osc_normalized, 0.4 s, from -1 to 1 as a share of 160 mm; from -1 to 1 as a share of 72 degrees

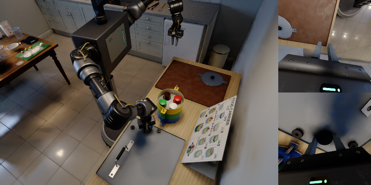R 429 -265 20, 0 0 -100, -75 -66 0, 51. L 403 395 292, 0 0 -100, -99 16 0, 22. Base. Camera 669 -748 1013, -33 58 -75, 91 42 -7

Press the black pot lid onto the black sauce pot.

[0.022, 0.085, 0.373, 0.000, 0.000, 0.000, 0.26, 0.000, 0.000, 0.000, 0.000, 0.000, 0.000, 0.61, 0.000, 0.000, 0.000]
